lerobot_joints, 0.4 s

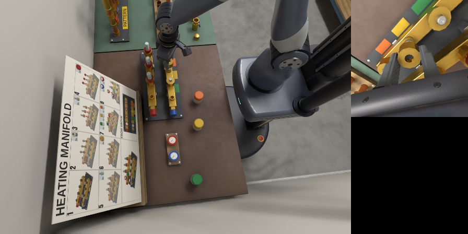R joints 14 34 97 0 48 -164, 460 -95 121, 0 0 -100, 49 87 0, 34. Torso joints 519. Base. Camera 507 369 801, -6 -31 -95, -99 12 3
{"j1.pos": 13.5, "j2.pos": 34.4, "j3.pos": 97.4, "j4.pos": 0.1, "j5.pos": 48.3, "j6.pos": -164.1, "grip.pos": 31, "t1.pos": 518.9, "forward.pos": 0.0, "left.pos": 0.0, "turn_left.pos": 0.0}

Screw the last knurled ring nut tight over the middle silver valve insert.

{"j1.pos": 13.5, "j2.pos": 37.9, "j3.pos": 98.1, "j4.pos": 0.1, "j5.pos": 44.1, "j6.pos": -164.1, "grip.pos": 23, "t1.pos": 519.0, "forward.pos": -0.2, "left.pos": 0.0, "turn_left.pos": 0.0}
